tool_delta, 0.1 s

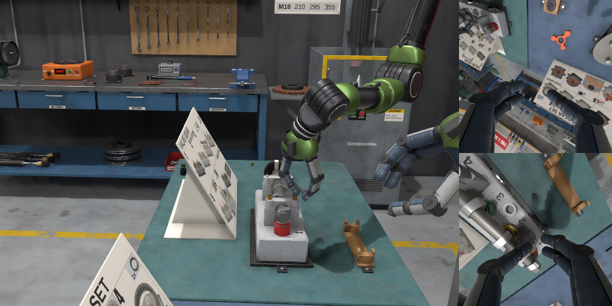R 175 421 976, 8 100 -5, 80 -9 -59, 13, tips 0 -13 144, 12 17 146, -12 17 147. L 219 228 532, -60 72 36, -4 42 -91, 36, tips 0 27 145, 12 -26 146, -12 -26 146. Base. Camera 585, 0 32 95, 100 -1 0

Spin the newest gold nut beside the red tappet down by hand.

R485492500501504443503t500496501i500500500m500500500 L499498501500500500501t500500500i500500500m500500500 B500500500
